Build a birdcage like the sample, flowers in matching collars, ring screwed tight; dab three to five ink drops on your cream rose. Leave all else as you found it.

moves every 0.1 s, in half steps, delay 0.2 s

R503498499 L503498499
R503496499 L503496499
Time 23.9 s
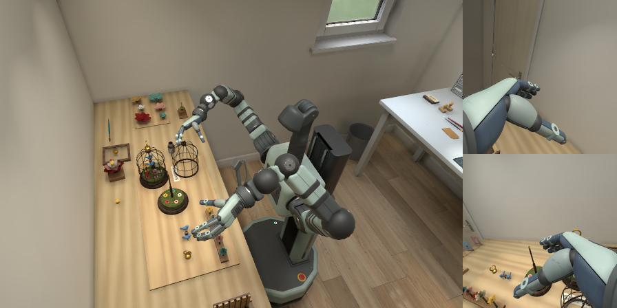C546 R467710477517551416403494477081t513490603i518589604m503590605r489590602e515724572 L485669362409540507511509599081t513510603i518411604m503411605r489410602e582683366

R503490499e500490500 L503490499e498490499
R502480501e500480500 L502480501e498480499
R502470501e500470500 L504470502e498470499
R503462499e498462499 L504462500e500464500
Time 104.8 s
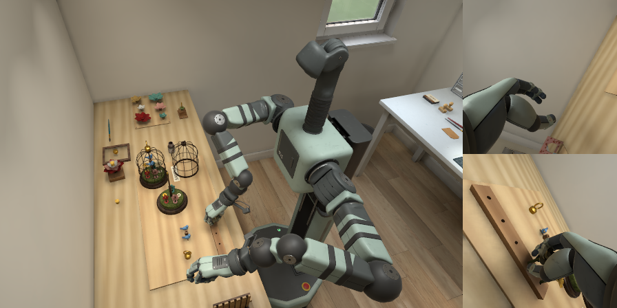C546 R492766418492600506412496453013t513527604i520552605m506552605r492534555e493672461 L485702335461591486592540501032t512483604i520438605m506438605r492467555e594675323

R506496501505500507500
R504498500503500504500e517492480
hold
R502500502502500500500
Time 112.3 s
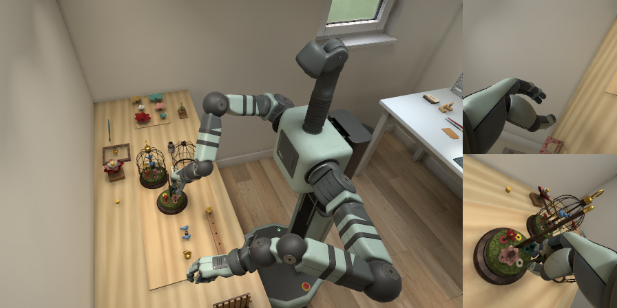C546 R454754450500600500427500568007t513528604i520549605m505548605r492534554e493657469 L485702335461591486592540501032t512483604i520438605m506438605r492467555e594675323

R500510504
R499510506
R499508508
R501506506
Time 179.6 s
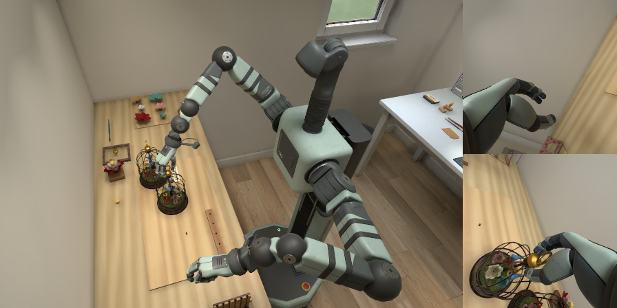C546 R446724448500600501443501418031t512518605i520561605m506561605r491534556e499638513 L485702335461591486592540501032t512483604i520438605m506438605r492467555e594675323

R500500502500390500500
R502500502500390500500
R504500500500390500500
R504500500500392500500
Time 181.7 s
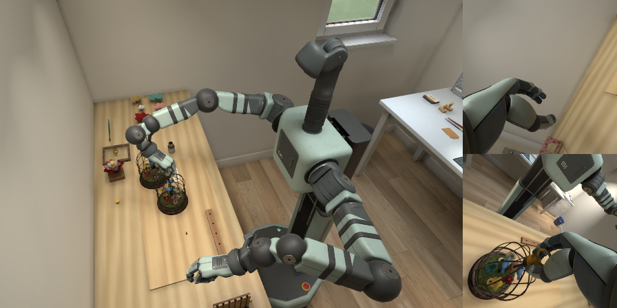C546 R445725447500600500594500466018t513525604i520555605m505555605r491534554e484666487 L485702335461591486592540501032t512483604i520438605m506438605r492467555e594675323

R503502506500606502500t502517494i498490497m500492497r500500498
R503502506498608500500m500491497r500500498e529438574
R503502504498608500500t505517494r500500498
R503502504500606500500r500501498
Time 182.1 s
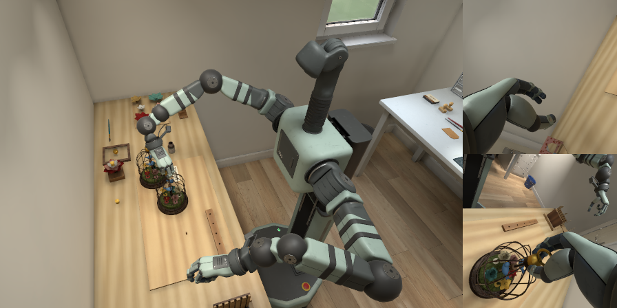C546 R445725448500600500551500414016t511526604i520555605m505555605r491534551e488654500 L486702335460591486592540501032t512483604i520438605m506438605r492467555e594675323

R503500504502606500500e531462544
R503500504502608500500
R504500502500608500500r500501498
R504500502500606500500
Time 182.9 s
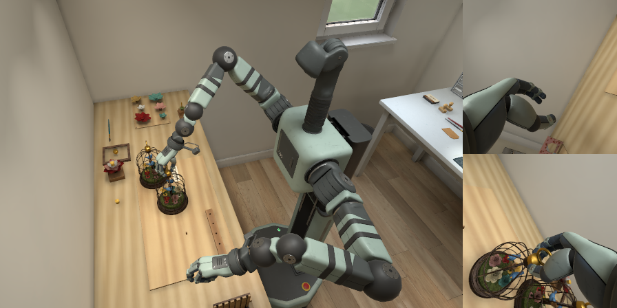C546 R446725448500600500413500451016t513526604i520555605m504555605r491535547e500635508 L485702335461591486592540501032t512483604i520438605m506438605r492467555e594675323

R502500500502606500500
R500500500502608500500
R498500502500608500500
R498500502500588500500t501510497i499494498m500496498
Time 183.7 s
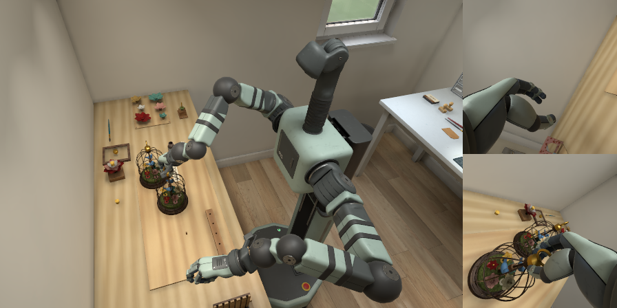C546 R446725447500600500430500572019t511524604i520555605m504555605r491535547e502642468 L485702335461591486592540501032t512483604i520438605m506438605r492467555e593675323

Ri500502500m500502500
Rt501497499i500505500m500504500
Rt501496499i500504500m500504500
Rt500497500i500502500
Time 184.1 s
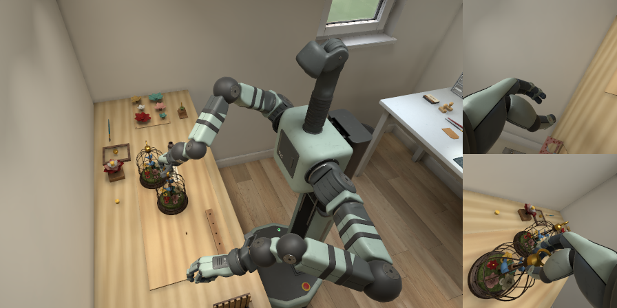C546 R446725447501600500430500571022t513523604i520558605m504557605r491535547e502642468 L485702335461591486592540501032t512483604i520438605m506438605r492467555e594675323

Rt500497500r500499504
R504496502500480500500t499498501m501501500r500498505
R504494502500438500500r500498505
R505494505498406500500r500500504e499456589
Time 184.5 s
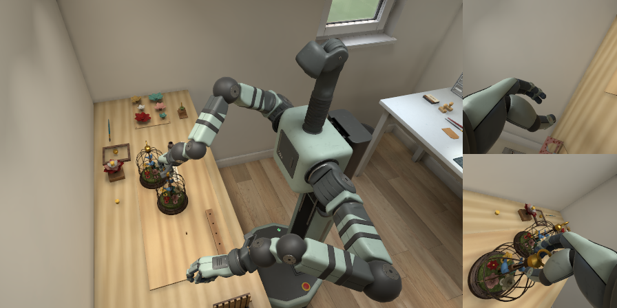C546 R446725447501600500429500570029t513519604i520561605m504560605r491535549e502642468 L485702335461591486592540501032t512483604i520438605m506438605r492467555e594675323

R505498507498396500500r500500503
R503500506498394500500
R501500504498394500500
R501498504498394500500r500500501
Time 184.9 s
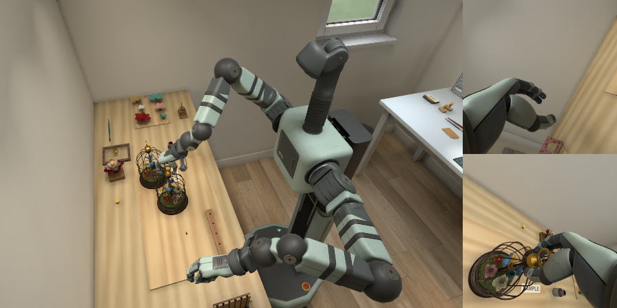C546 R446725447500600501400500509030t513518604i520561605m505561605r491534554e502634485 L486702335461591486592540500032t512483604i520438605m506438605r492467555e594675323

R500498504500394500500
R500498504500392500500e482538580
R500500504498392500500
R499500506498392500500
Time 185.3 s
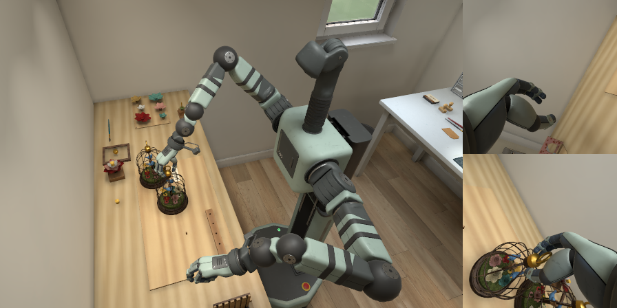C546 R446724448500600501424501435030t513518604i520561605m505561605r491534555e501634507 L485702335461591486592540501032t512483604i520438605m506438605r492467555e594675323

R498500504500392500500
R500500502500392500500
R502500500500394500500
R502500500500394500500
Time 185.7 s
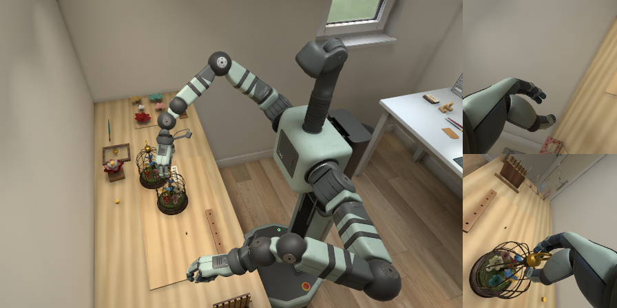C546 R445725448500600500494500400030t513518604i520561605m505561605r491534555e496643513 L485702335461591485592540501032t512483604i520438605m506438605r492467555e594675323

R502500500500392500500
R504500500500392500500
R506500501500394498500
R506500501500414498500
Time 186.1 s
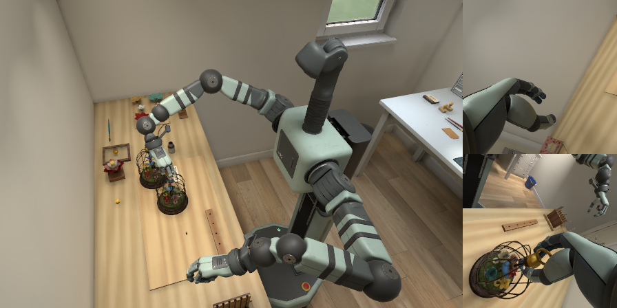C546 R445725448499600500568500427030t513518604i520561605m505561605r491534555e488654500 L485702335461591486592540501032t512483604i520438605m506438605r492467555e594675323

R504498502500456500500
hold
hold
hold
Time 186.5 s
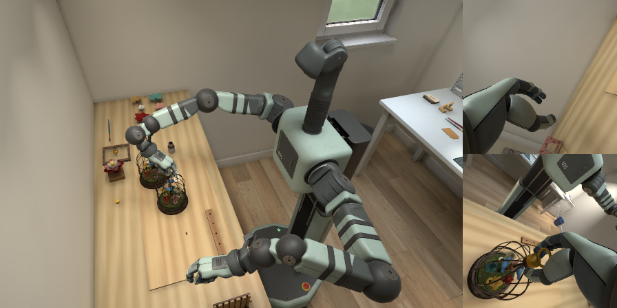C546 R445725447500600499595500468030t513518604i520561605m505561605r491534555e484666488 L485703334461591486592540501032t512483604i520438605m506438605r492467555e594675323

hold
Rt500502500m500499500
Rt500505500i500496500m500496500
Rt500505500
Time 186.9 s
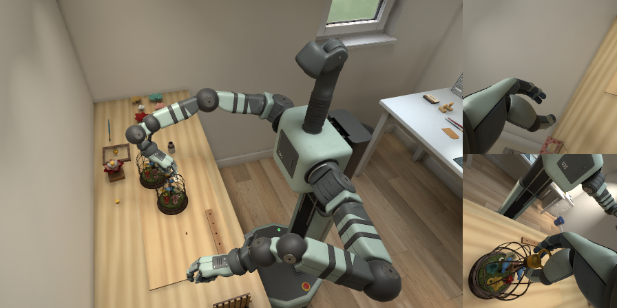C546 R445725448500600500595500468030t513518604i520561605m505561605r491534555e484666488 L485702335461591486592540501032t512483604i520438605m506438605r492467555e594675323

Rt500505500i500496500m500496500
Rt500504500i500496500m500496500
Rt500499500i500496500m500496500
Rt500503499i499500500m500499500
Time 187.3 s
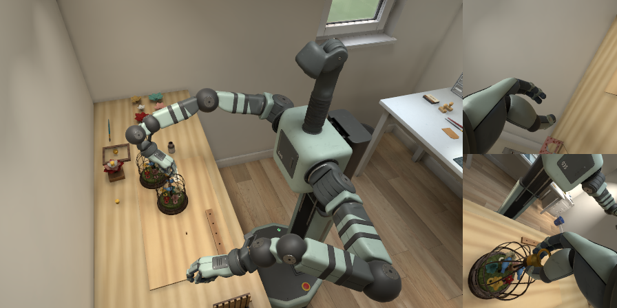C546 R445725447500600500595500468021t513523605i520556605m505556605r491534555e484666488 L485702335461591486592540501032t512483604i520438605m506438605r492467555e594675323

Rt501511497i499497499m500497498r500500498
Rt502519494i499494498m500494497
Rt502520494i499492498m500492497r500500497
R506500503500504500500i499491498m500491497
R505502505500540500500r500500498
R503504506500582500500r500500498
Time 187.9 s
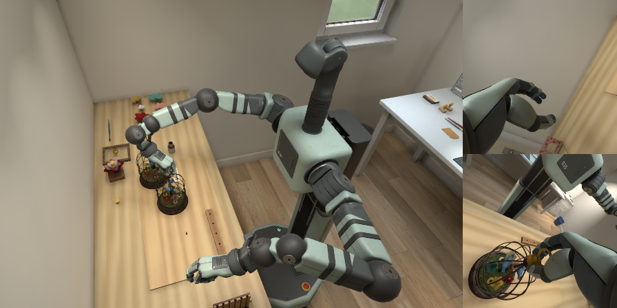C546 R445725447500600500595500468017t512525604i520555605m505555605r491534553e484666487 L485702335461591486592540501032t512483604i520438605m506438605r492467555e594675323

R503504506500604500500t503519493r500500498
R503504506500610500500
R503502506500610500500t504518494m499492497r500501498e531440574
R503502504500610500500
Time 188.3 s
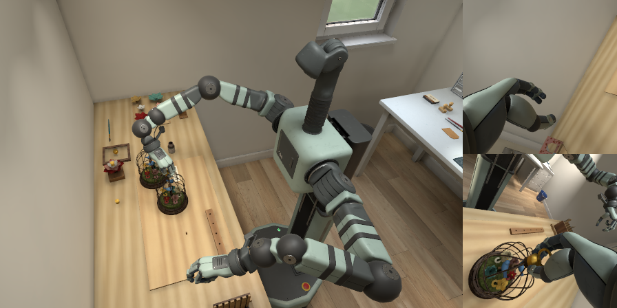C546 R445725447499600500568500426017t511525604i520554605m506554605r491534551e487656498 L486702335461591486592540501032t512483604i520438605m506438605r492467555e594675323

R503502504500610500500
R505502505500608500500t505517494r500501498
R506502503500608500500
R506502503500608500500
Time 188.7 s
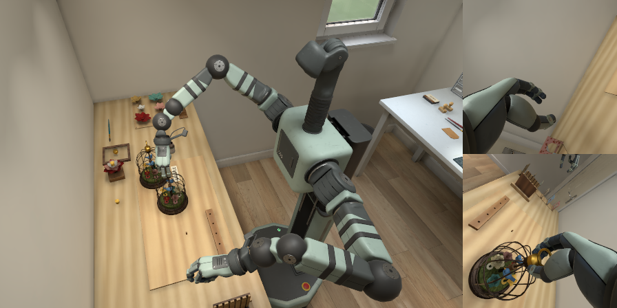C546 R445725448500600500493500400016t511525604i520554605m505554605r491535549e494644512 L485702335461591486592540501032t512483604i520438605m506438605r492467555e594675323

R506502501502608500500
R506502501502610498500
R504502500500610500500
R504502499502608500500
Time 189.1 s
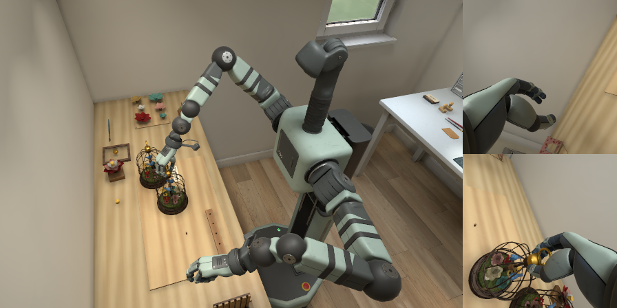C546 R446725448500600500423500436016t512526604i520555605m505555605r491535547e500636510 L485702335461591485592540501032t512483604i520438605m506438605r492467555e594675323

R504502499502608500500
R502502498502608500500
R500500500502610500500
R498500502500606502500t502514496i499492498m500493498r500501500
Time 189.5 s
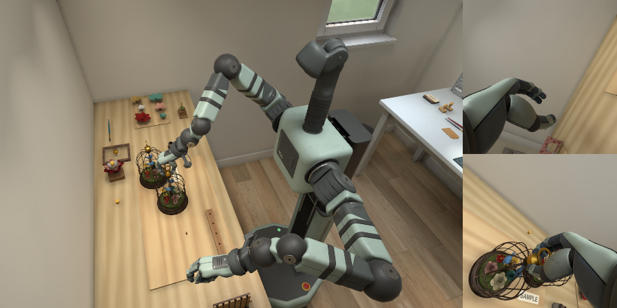C546 R446725447500600500401500511016t513526604i520555605m505554605r491535547e502633487 L485702335461591486592540501032t512483604i520438605m506438605r492467555e594675323

R500500500500570502500t501506499i499497499m500498499
Rt500501500i500501500m500501500r500499500
Rt501500500r500499500
Ri500502500m500501500
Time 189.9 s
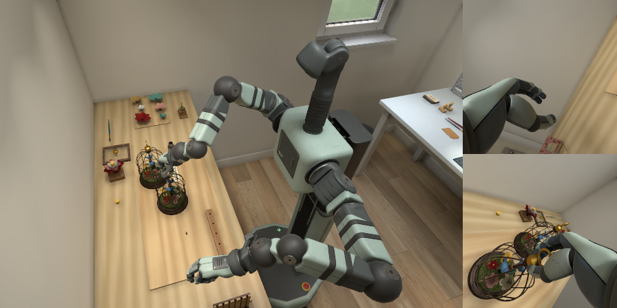C546 R446725447500600500431500572017t512524604i520555605m505554605r491536547e502642468 L485702334461591486592540501032t512483604i520438605m506438605r492467555e593675323

Rt501500500m500501500
Rt501498500i500503500m500503500
Rt502494500i500505500m500506500r500500502
Rt501494500i500504500r500499504
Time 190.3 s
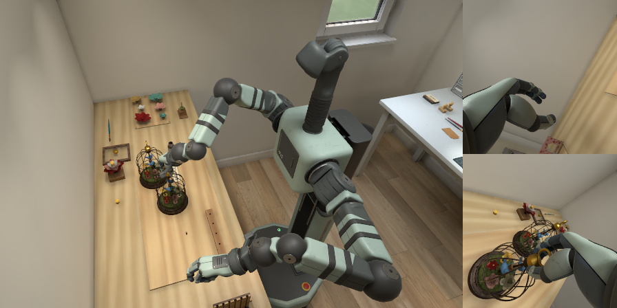C546 R446725447500600500432500573021t512523604i520557605m505556605r491535547e502642467 L485702335461591485592540500032t512483604i520438605m506438605r492467555e594675323

R501500504t500497500m500502500r500498505
R501500504500496500500r500499505
R503496504500460500500r500500504
R506494503500418500500e499456576
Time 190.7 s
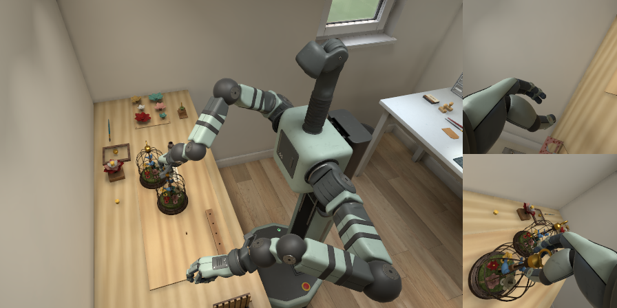C546 R446726447500600500432500573031t513518604i520561605m505562605r491534551e502642467 L485702335461591486592540501032t512483604i520438605m506438605r492467555e594675323

R507494505498398500500r500500502
R505498507498394500500
R501500506498394498500
R501500504498394498500
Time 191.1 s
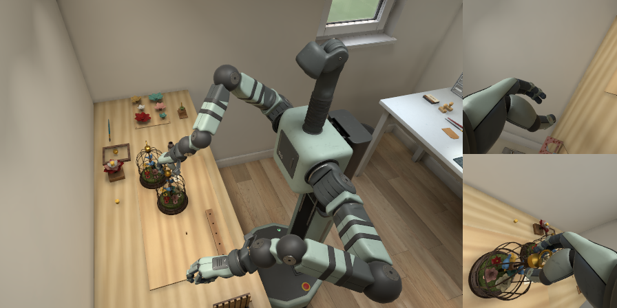C546 R446725447500600501405500531031t513518605i520561605m505561605r491534555e502635481 L485702335461591486592540501032t512483604i520438605m506438605r492467555e594675323

R500498504498392500500
R500498504498392500500
R500498504498392500500
R499500506500392500500
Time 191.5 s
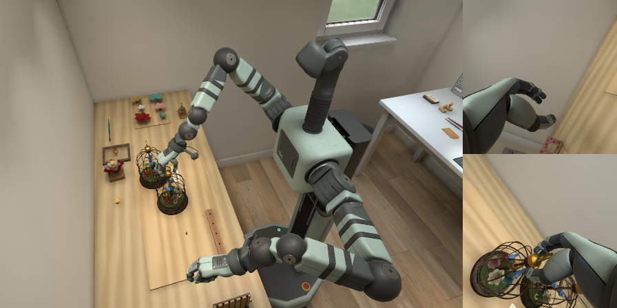C546 R446725448500600501412501453031t513518605i520561605m505561605r491534556e501634505 L485702335461591486592540501032t512483604i520438605m506438605r492467555e594675323

R498500504500392502500
R498500502498390502500
R500500502500390500500
R502500502500392500500
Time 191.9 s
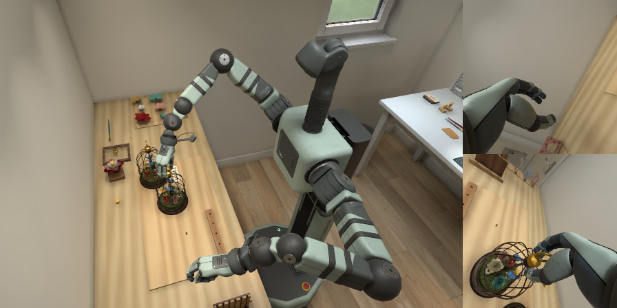C546 R446725448500600501473500404031t513518605i520561605m505561605r491534556e497641513 L485702335461591485592540501032t512483604i520438605m506438605r492467555e594675323

R502500500500392500500
R504500500500392500500
R504500500500392498500
R506500501502398498500
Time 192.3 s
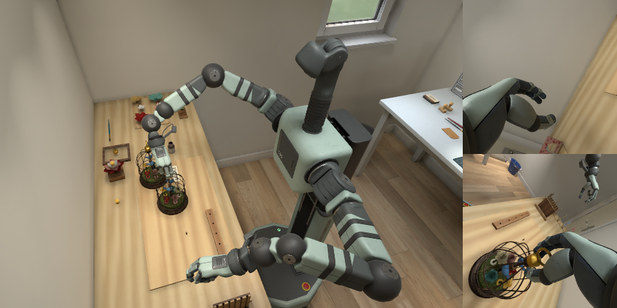C546 R445725448499600500551500414031t513518605i520561605m505561605r491534556e489652502 L485702335461591485592540501032t512483604i520438605m506438605r492467555e594675323

R506500503502434500500
R506496503500476500500
hold
R503498506
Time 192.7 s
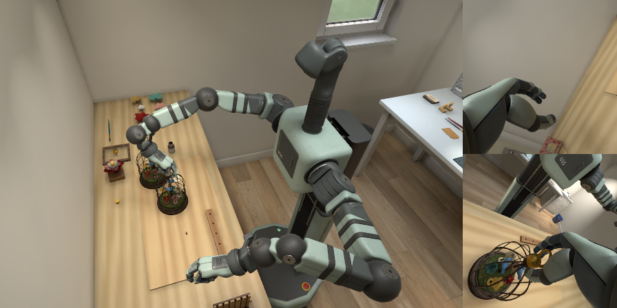C546 R445725447500600500594500467031t513518605i520561605m505561605r491534556e484666488 L485703334461591486592540501032t512483604i520438605m506438605r492467555e594675323

hold
Rt500502500i500498500m500499500
Rt500505500i500495500m500495500
Rt500505500i500495500
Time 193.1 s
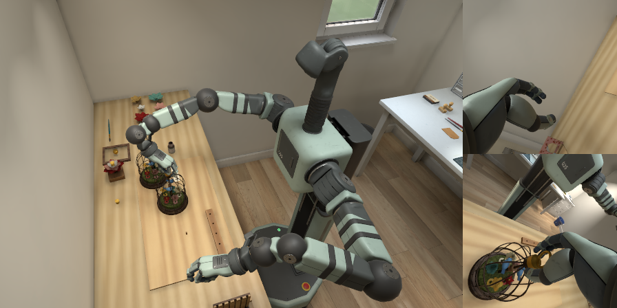C546 R445725448500600500595500468031t513518605i520561605m505561605r491534556e484667488 L485702335460591485592540500032t512483604i520438605m506438605r492467555e594675323

Rt500505500i500495500m500495500
Rt500504500i500495500m500495500
Rt500504499i499498500m500499500r500500499
Rt501511497i499496499m500497498r500500498
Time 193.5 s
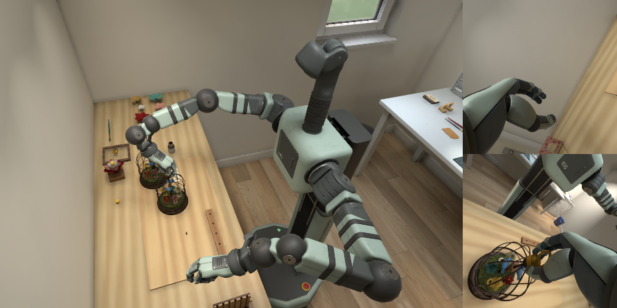C546 R445725447500600500595500468021t513522605i520556605m505556605r491534556e484667487 L485702335461591486592540501032t512483604i520438605m506438605r492467555e594675323

Rt502518494i499493497m500493496r500500497
R504500502500504500500t502518494i499492497
R503502504500540500500t502519494i499491497m500491497r500500498
R501504506500582502500r500500498
R501502506500604502500r500500498
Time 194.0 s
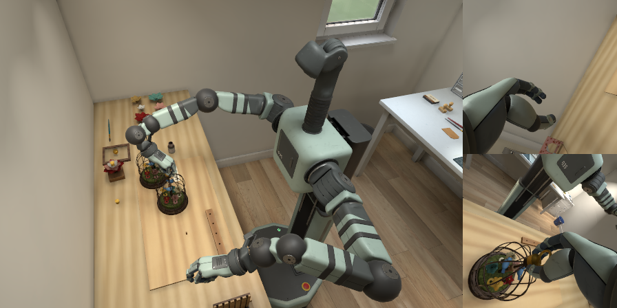C546 R445725447500600500594500467017t513525604i520554605m505555604r491534553e484666488 L485702335461591486592540501032t512483604i520438605m506438605r492467555e594675323

R503502506498610500500m500490497r500500498e527432576
R503502506498610500500
R503502504500608500500r500501498e534452567
R503502504500608498500
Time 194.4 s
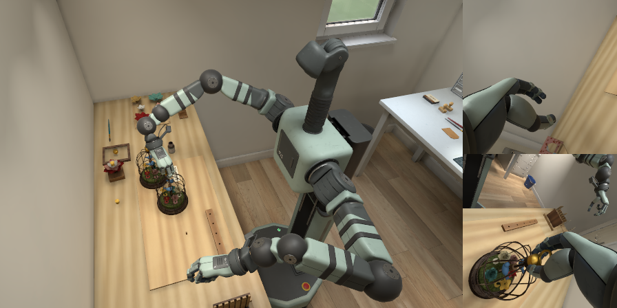C546 R445725448500600500551500414016t512525604i521554605m505555605r491534551e489652502 L486702335460591486592540501032t512483604i520438605m506438605r492467555e594675323

R503502504500608500500
R504502502502608500500t504517494m499489496r500501498
R504502502502608498500
R504502502500608498500
